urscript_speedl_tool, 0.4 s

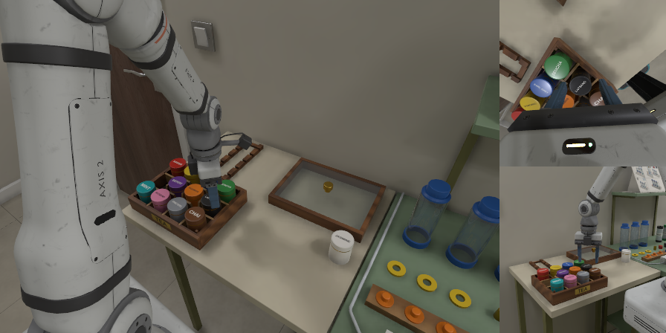R -113 530 558, 0 100 0, 17 0 -98, 62. Base. Camera 627, -3 63 78, 100 5 0

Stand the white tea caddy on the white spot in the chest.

speedl(in_tool([0.186, 0.117, -0.005, 0.00, 0.00, 0.00]), a=5)
rq_move(111)
set_base([0.000, 0.000, 0.000])
